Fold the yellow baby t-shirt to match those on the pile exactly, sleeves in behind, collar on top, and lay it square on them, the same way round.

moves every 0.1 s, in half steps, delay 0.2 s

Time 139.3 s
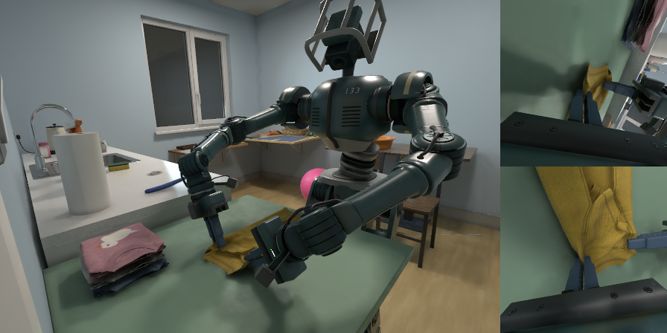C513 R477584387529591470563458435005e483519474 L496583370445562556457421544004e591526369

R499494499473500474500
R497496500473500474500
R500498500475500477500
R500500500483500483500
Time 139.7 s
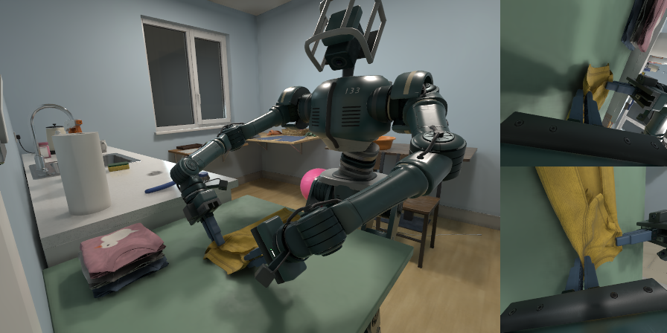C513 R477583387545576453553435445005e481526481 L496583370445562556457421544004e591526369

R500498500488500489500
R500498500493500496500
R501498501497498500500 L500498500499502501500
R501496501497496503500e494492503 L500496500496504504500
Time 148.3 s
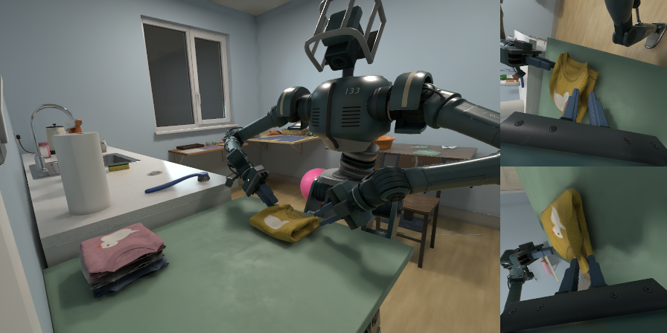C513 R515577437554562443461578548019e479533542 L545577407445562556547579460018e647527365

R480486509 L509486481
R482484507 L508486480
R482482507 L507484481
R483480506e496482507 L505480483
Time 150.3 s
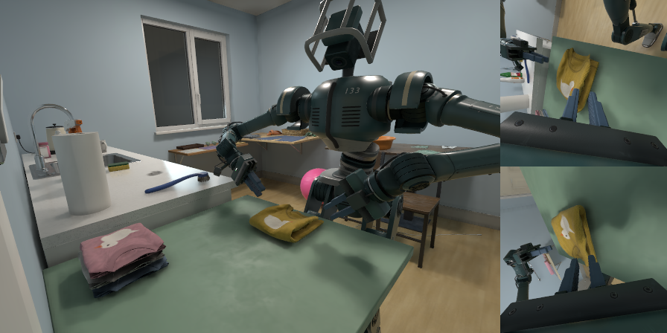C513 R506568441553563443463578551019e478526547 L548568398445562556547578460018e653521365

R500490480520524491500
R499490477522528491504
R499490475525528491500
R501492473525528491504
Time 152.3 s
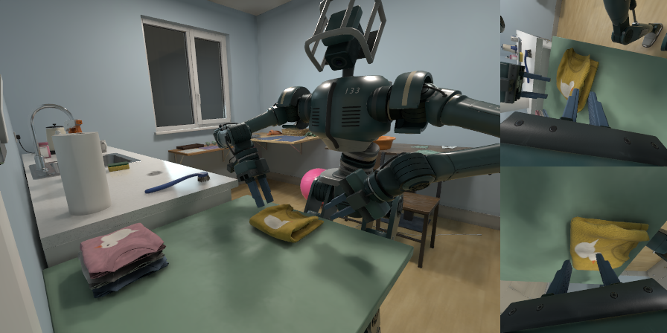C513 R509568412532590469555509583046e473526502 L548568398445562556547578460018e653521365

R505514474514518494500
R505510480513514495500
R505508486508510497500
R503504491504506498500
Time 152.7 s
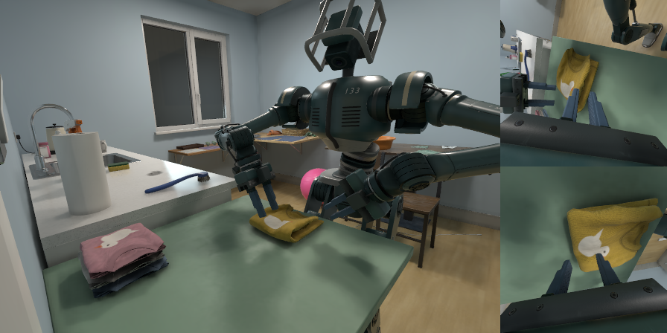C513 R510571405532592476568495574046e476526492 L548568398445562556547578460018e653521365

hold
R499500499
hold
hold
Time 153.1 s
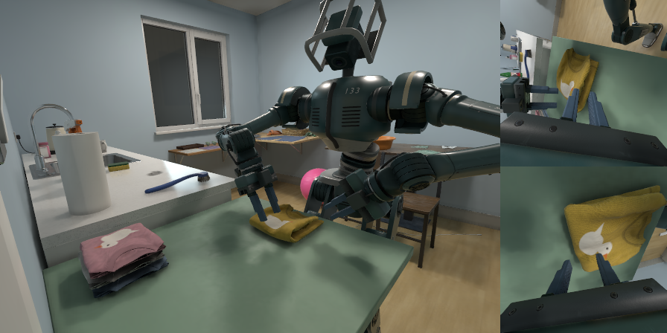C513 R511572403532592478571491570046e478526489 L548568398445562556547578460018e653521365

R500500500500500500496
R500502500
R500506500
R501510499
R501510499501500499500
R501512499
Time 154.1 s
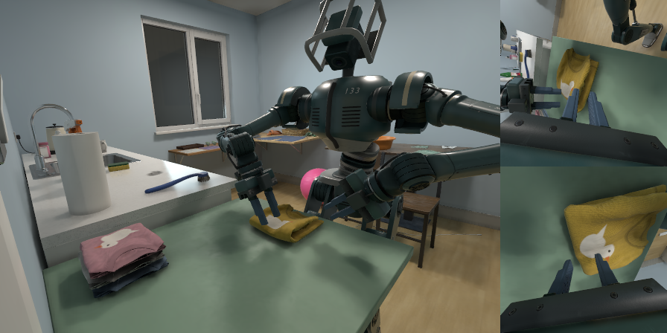C513 R511575403533592479571490570042e478527488 L548568398445562556547578460018e653521365

R501512501
R501512499
R501512499
R500512500
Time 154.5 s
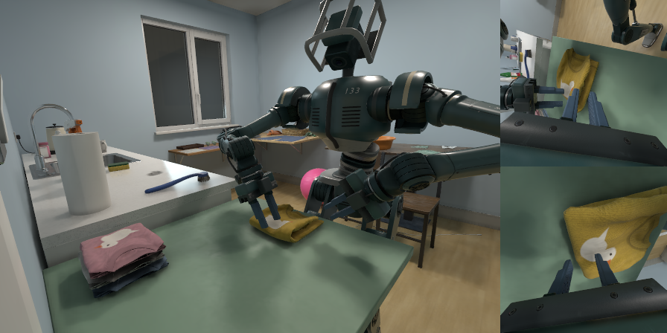C513 R511577403533592480571490570042e479529488 L548568398445562556547578460018e653521365

R499512501501502501500
R500512500
R500512500500500500500
R500512500
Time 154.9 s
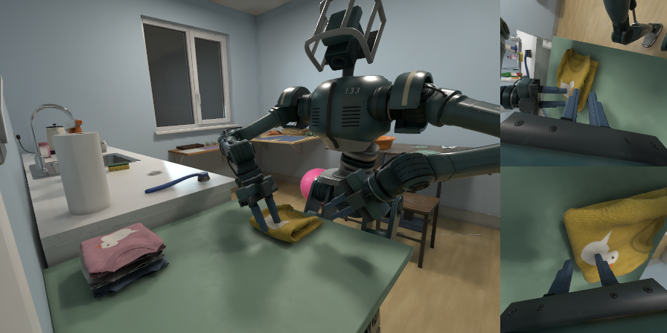C513 R511580403533592480571490569042e479530488 L548568398445562556547578460018e653521365

R500512500
R501512499
R500512500
R500510500
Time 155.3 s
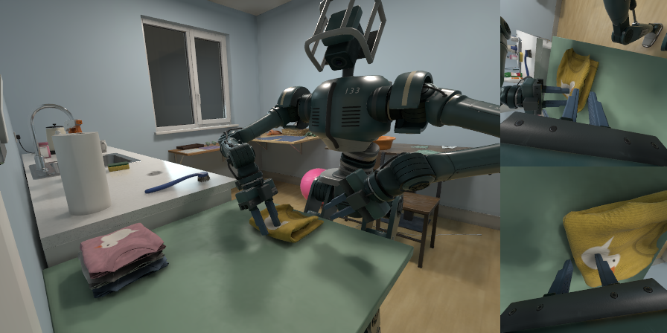C513 R511582403533592480571490569042e480531488 L548568398445562556547578460018e653521365

R500508500
R500500500
hold
hold
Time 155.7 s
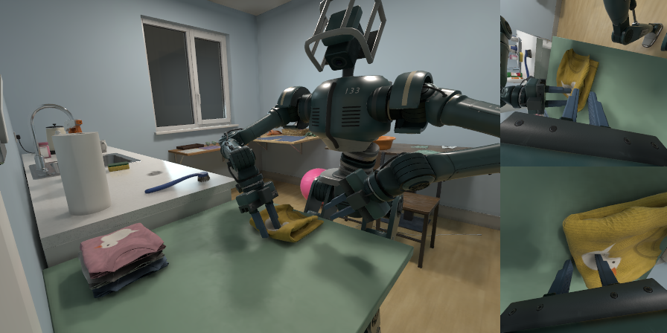C513 R511584403533592480571490569042e480532488 L548568398445562556547578460018e653521365

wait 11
R500504500
hold
R500504500
R500504500500500500496
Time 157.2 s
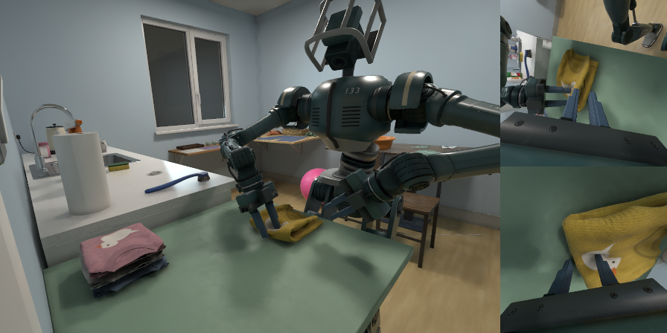C513 R511584403533592480571489569042e480532488 L548568398445562556547578460018e653521365

hold
R501504501500500500494
R503504503
R503506503500500500496
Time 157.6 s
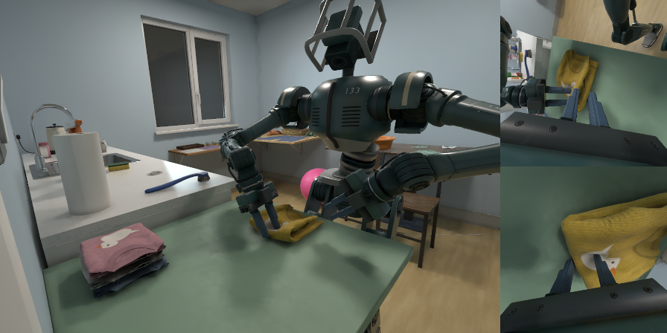C513 R511584403533592480571489569034e480532488 L548568398445562556547578460018e653521365

R503506503
R502504504500500503496
R503506503
R503506503500500500496
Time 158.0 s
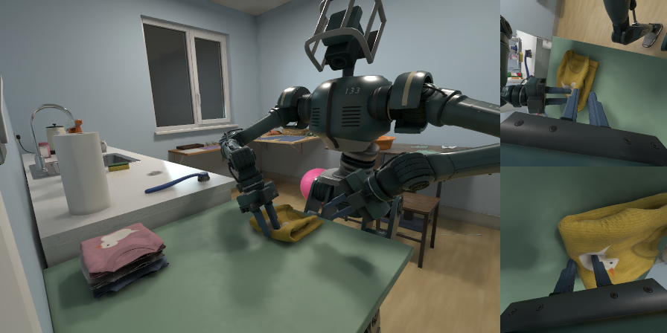C513 R512584404534592480571489569027e480532489 L548568398445562556547578460018e653521365

R503506503
R502506504500500500496
R504506504
R503506503501500501495
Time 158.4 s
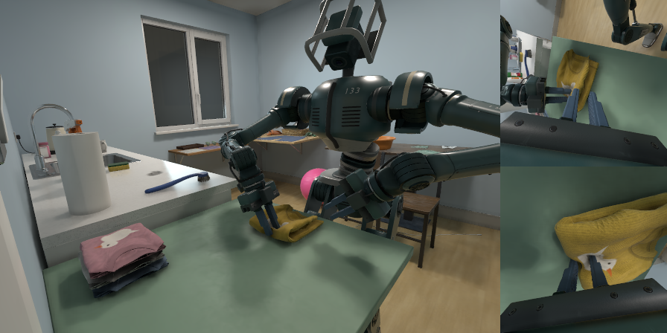C513 R513584404534592480571489569019e480532489 L548568398445562556547578460018e653521365

R502506504
R502506504499500501493
R503506503499500501493
R503506503
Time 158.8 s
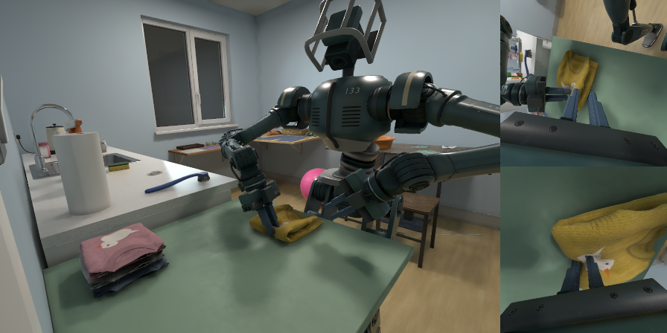C513 R513584405534592480571489569011e480532489 L549568398445562556547578460018e653521365

hold
R500506503
hold
hold
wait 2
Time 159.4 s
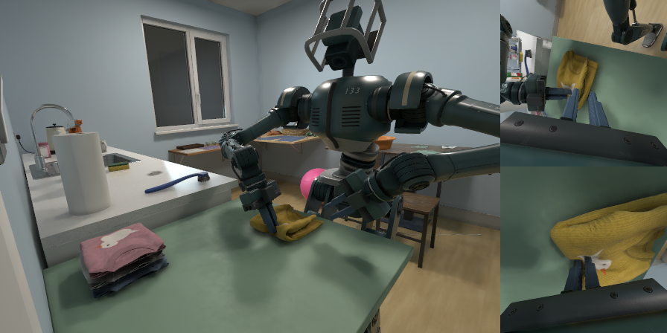C513 R513584405533592480571490569007e480532490 L548568398445562556547578460018e653521365

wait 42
R500502500501500499500
R500500500503500497500
R500498500506500497500
R500498500507500496500
R499494499508500491500
R499492499510500490500
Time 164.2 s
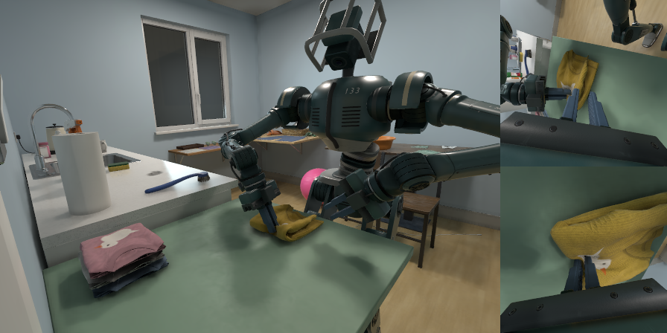C513 R513584405534592481571487569007e480532489 L548568398445562556547578460018e653521365

R497488497511500488500
R497488497511500488500
R497486497511502488500
R498486496511500488500
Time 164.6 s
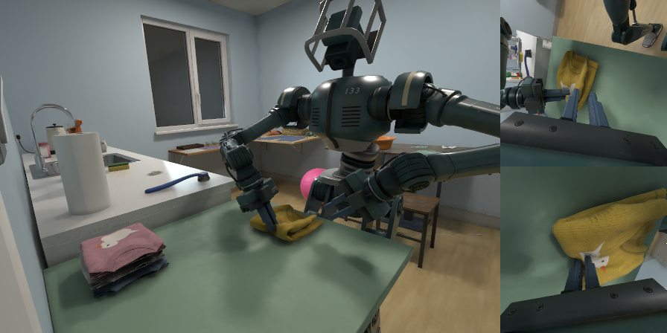C513 R513582405541591488570478568006e481531486 L548568398445562556547578460018e653521365

R496484496511500488500
R496482496511500488500
R496480496511500488500
R497478494511500488500
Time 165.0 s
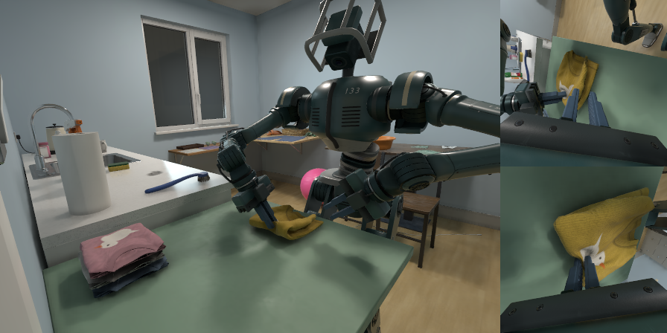C513 R512579404548587495568467565006e482530482 L548568398445562556547578460018e653521365

R496478496511500488500
R496474496511500488500
R496470496508500491500
R494466494506500494500
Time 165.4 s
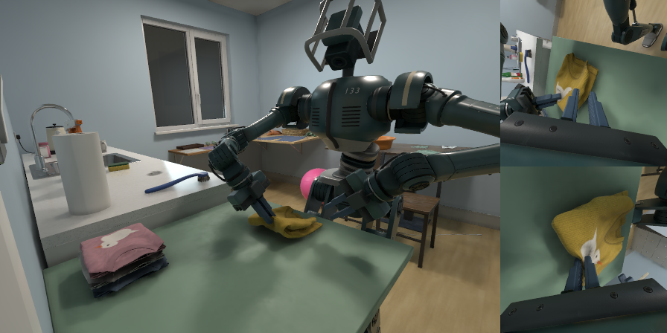C513 R512575403555583502565456562006e484528478 L548568398445562556547578460018e653521365

R494464494
R494460494
R496462496
R497466497
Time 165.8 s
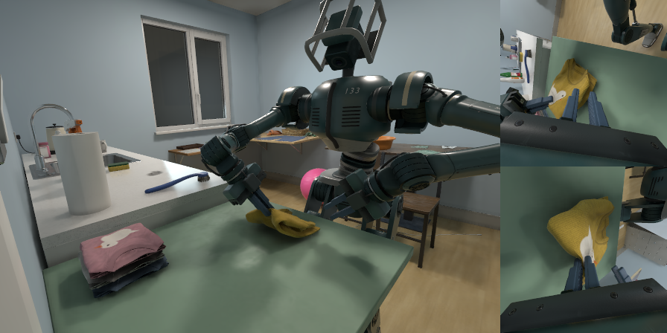C513 R510568402559580505563450560006e485525474 L548568398445562556547578460018e653521365

R499476499
R499486499
hold
hold
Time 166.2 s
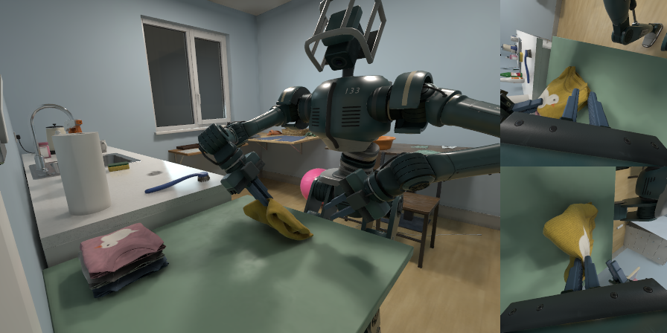C513 R510561402559580505563450560006e485522473 L548568398445562556547578460018e653521365

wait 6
R500496500
R499490499
R497482497
R497476494
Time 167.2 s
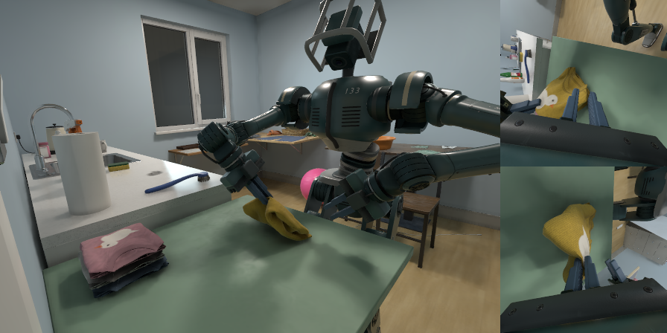C513 R509560401559580505563450560006e485521473 L548568398445562556547578460018e653521365

R496472493e500478489
R493470493501498499500e503474486
R491470492
R491472492500500500500
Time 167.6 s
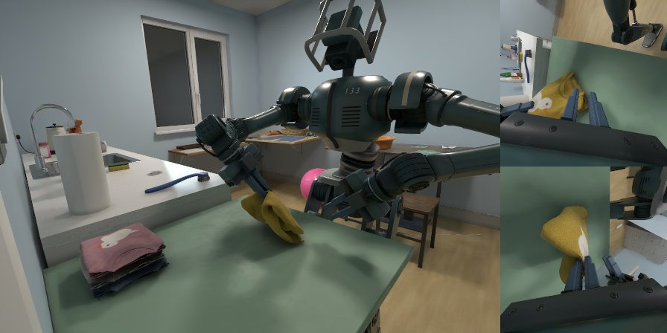C513 R509555400559580505562450560006e485518472 L548568398445562556547578460018e653521365

R490472490499502501500
R490472490499504501500
R488472489499504501500
R487472488497504503500
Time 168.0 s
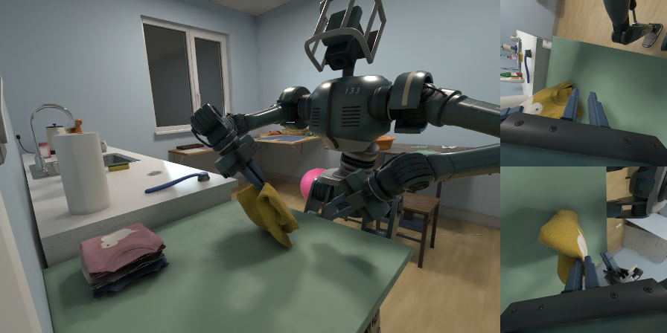C513 R506549398559580505563450560006e485514469 L548568398445562556547578460018e653521365

R487474488497504503500
R488476489499504501500
R491484492499504501500
R494490494
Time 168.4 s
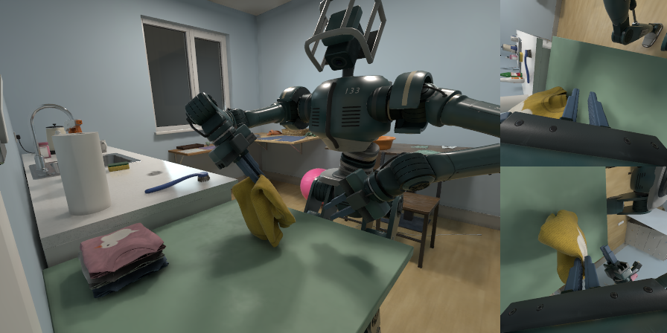C513 R504543396558581502565452559006e486510468 L548568398445562556547578460018e653521365

R497496497
hold
hold
hold
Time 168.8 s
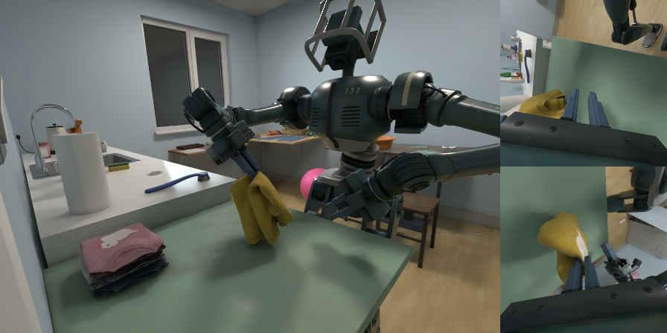C513 R503541395558582501566453558006e486508467 L548568398445562556547578460018e653521365

hold
hold
hold
hold
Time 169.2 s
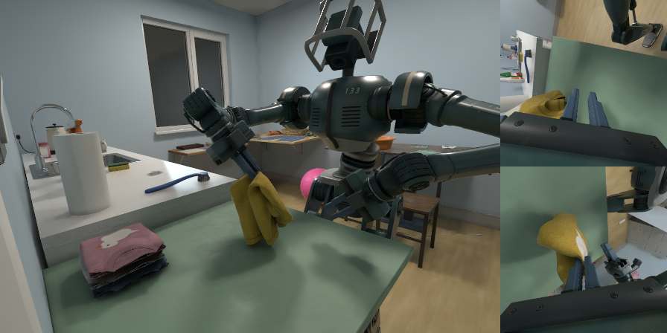C513 R503541395558582501566453558006e487508467 L548568398445562556547578460018e653521365

hold
hold
hold
hold
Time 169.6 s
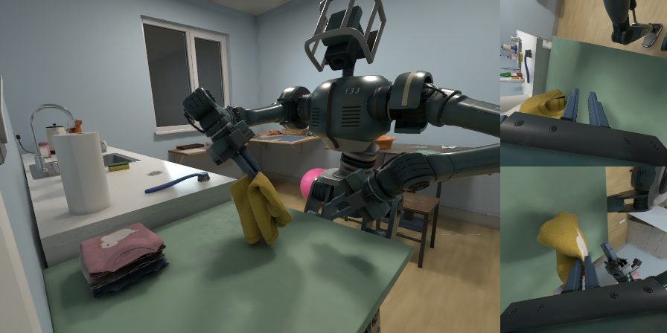C513 R503542395558582501566453558006e487509467 L548568398445562556547578460018e653521365

hold
hold
hold
hold
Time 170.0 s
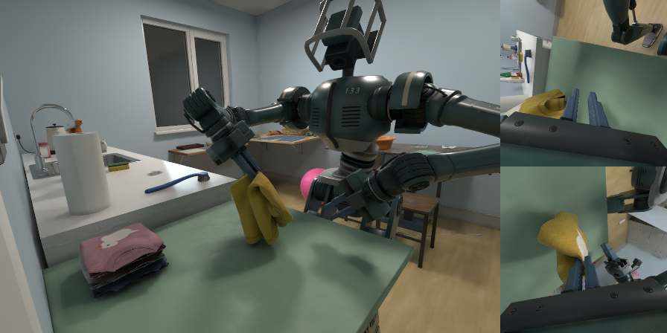C513 R503542395558582501566453558006e487509467 L548568398445562556547578460018e653521365

hold
B503501500
B513503500
B529506500
B543508500
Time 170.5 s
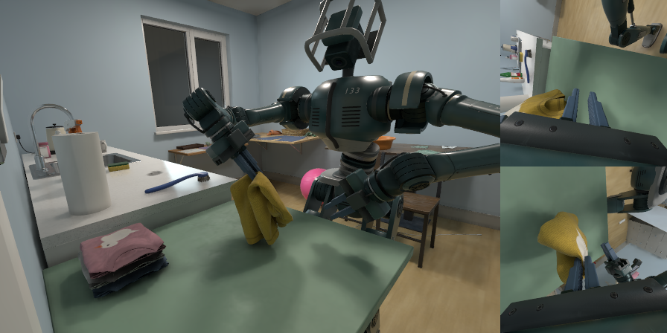C513 R503541395558582501566453558006e486509467 L548568398445562556547578460018e653521365

B551510500
B549510500
B541508500
B525505500
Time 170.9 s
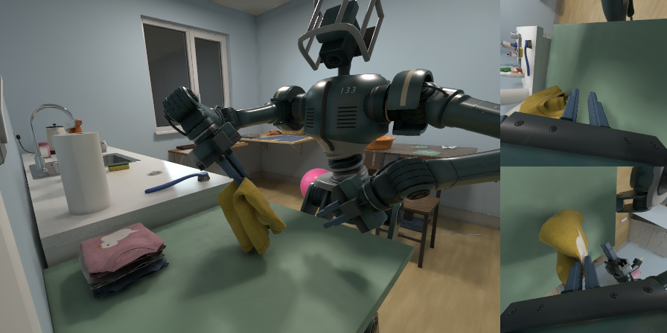C513 R493542382558582501566453558006e477509454 L539568385445562556547578460018e644521352

hold
hold
hold
hold
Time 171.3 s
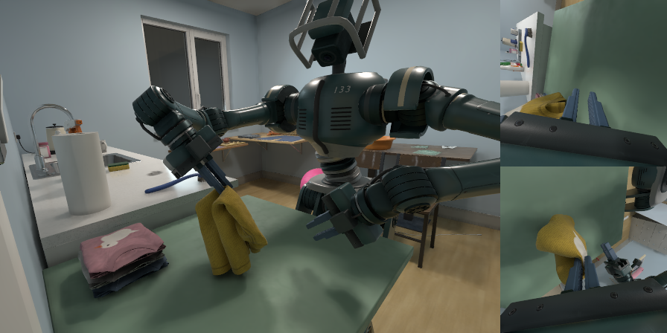C513 R486542371558582501566452558006e470508444 L532568374445562557547578460018e636521342

hold
hold
hold
hold
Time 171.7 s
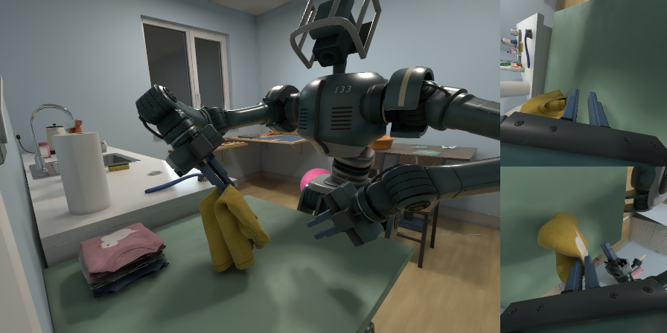C513 R487542372558582501566453558006e471509444 L533568375445562556547578460018e637521343

hold
hold
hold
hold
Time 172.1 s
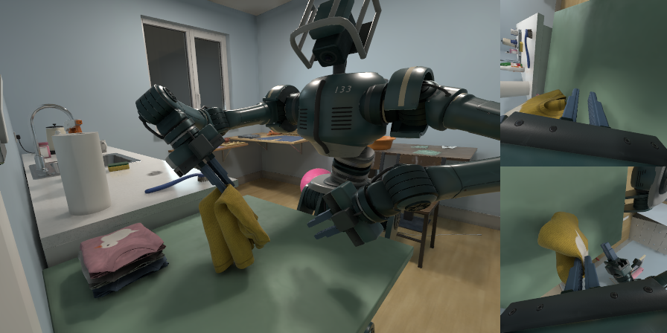C513 R487542372558582501566453558006e471509444 L533568375445562556547578460018e637521343

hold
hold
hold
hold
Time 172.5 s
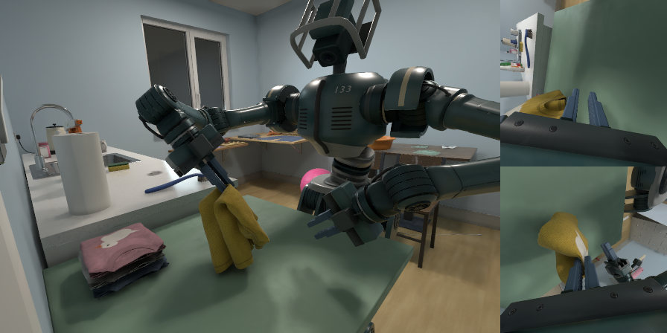C513 R487542372558582501566453558006e471509444 L533568375445562556547578460018e637521343

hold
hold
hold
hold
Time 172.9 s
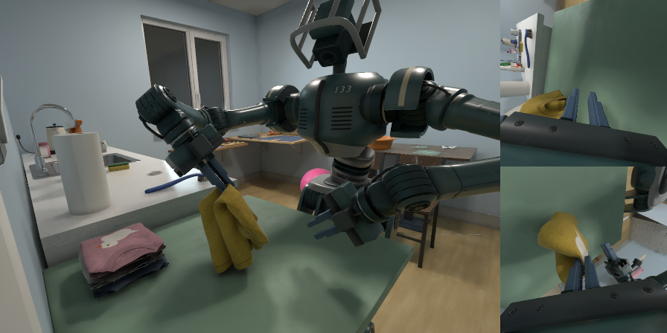C513 R487542372558582501566453558006e471509444 L533568375445562556547578460018e637521343

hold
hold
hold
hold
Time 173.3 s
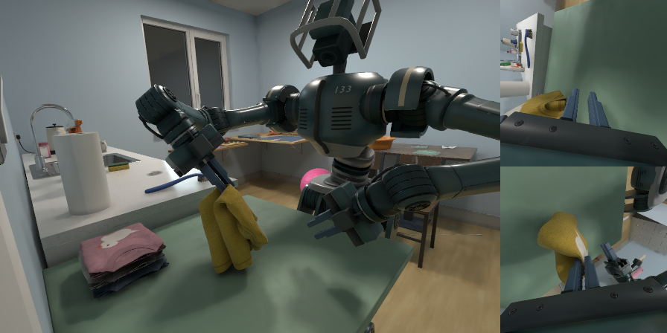C513 R487542372558582501566453558006e471509444 L533568375445562556547578460018e637521343

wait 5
R499500499500502500500
R497500497500504500500
R496498493500506500500
R493498490499508501500
R490496485499512501500
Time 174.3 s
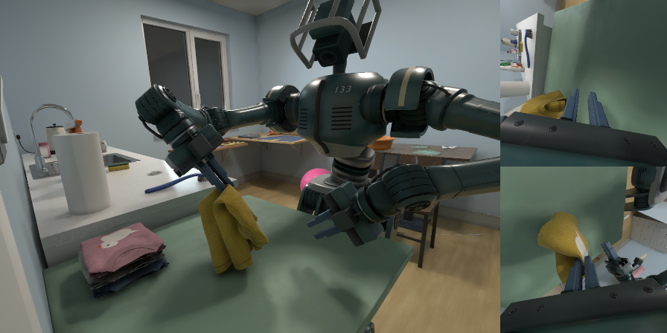C513 R487542372558582500567453557006e471509444 L533568375445562556547578460018e637521343

R487496482499516501500
R484496479499522501500
R481496476500524503500
R478496474499526504500
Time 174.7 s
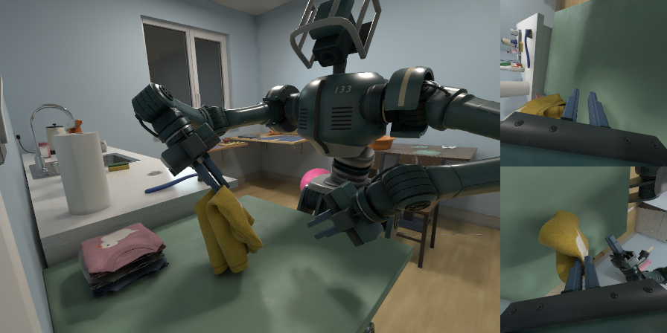C513 R484541368556582494573454551006e471508444 L533568375445562556547578460018e637521343

R478496474499526504500
R477496475497528503500
R475496477497528503500
R475498477497528503500
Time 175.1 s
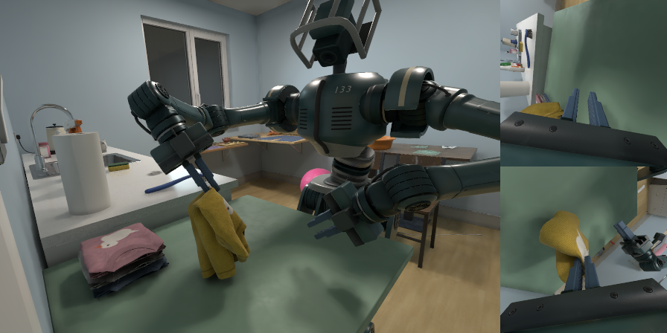C513 R480540363552584483582456536006e471507444 L533568375445562556547578460018e637521343

R475498477497528503500
R474498478499528504500
R475498479500528503500
R477498481500528503500
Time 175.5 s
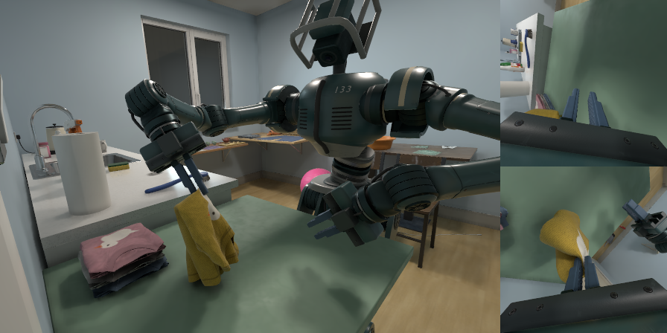C513 R474540358545584471589459519006e470507445 L533568375445562556547578460018e637521343

R474498481499528501500
R473498482499528501500
R473500482501528501500
R474500484501528501500e497486500
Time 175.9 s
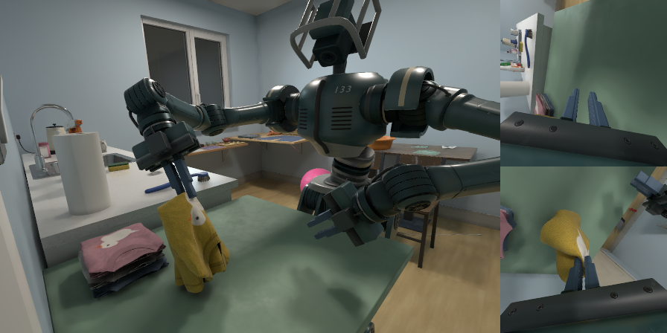C513 R469539354537585463592460501006e469506446 L533568375445562556547578460018e637521343

R474498484500528503500e497492503
R471498487499528501500e494492503
R471500489500528500500e497498503
R469500492501528501500e497496503
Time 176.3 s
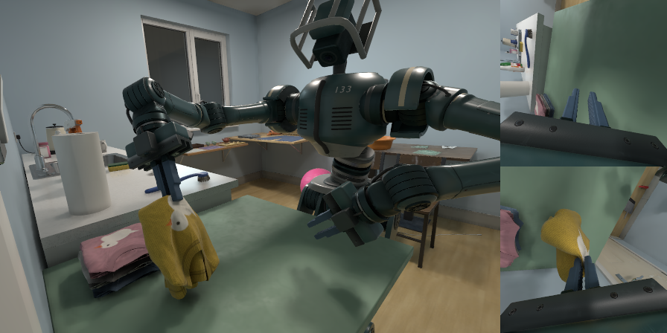C513 R464539351528586456591462482006e469505446 L533568375445562556547578460018e637521343

R470500494500528503500
R467500497500528503500
R465500499500528500500
R463502504500526500500
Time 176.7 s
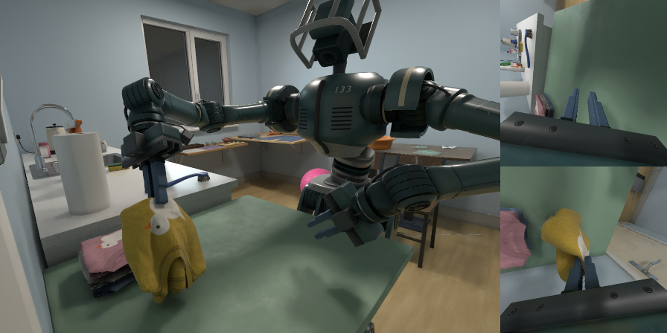C513 R457539349518586452586463464006e468504447 L533568375445562556547578460018e637521343

R461502507500524500500
R462504508500522500500
R465504508500520500500
R473502508500514500500
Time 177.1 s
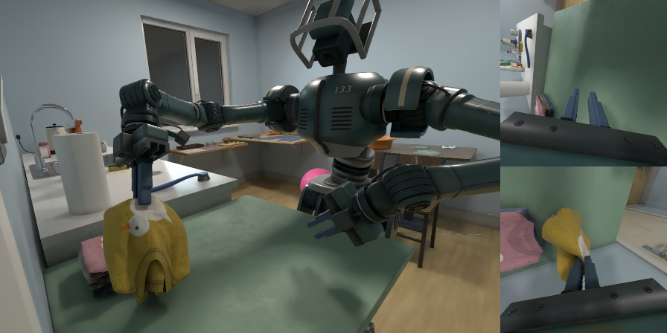C513 R449539350509586450578462449006e467504449 L533568375445562556547578460018e637521343

R479502508500512500500
R485502505500508500500
R492502503500504500500
R497500500500502500500
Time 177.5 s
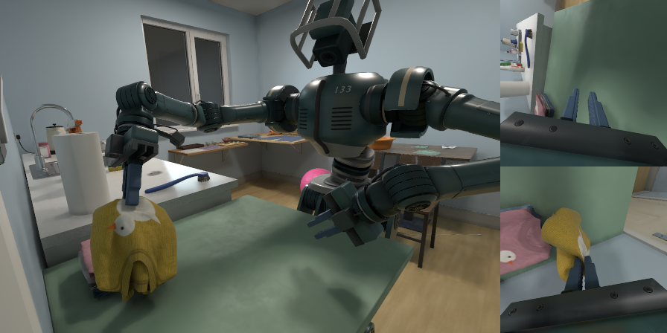C513 R444540352503586449572462441006e466504450 L533568375445562556547578460018e637521343

hold
hold
hold
hold
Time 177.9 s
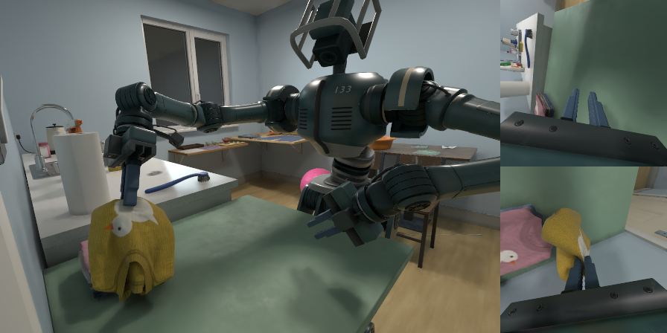C513 R443540352503586449571462440006e465504450 L533568375445562556547578460018e637521343

hold
hold
hold
hold
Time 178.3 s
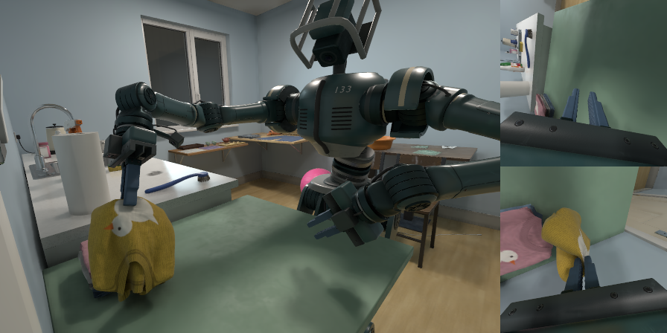C513 R443540352503586449571462441006e465504450 L533568375445562556547578460018e637521343

R499500501
R497500503
R494500506
R492500506
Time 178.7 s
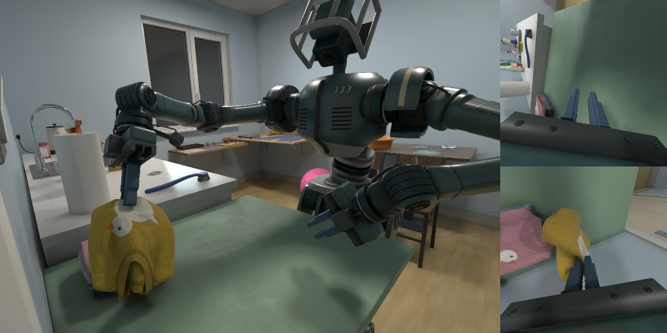C513 R443540352503586449571463441006e465504450 L533568375445562556547578460018e637521343

R489500509499500499500
R486500512
R485502516499500499500
R483504517499500499500
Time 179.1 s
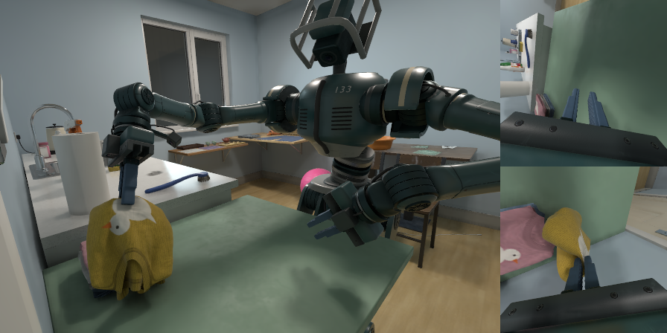C513 R441540353503586448571462441006e465504451 L533568375445562556547578460018e637521343

R481504517499500499500
R479504519497500497500
R479506519
R481508517500500497500
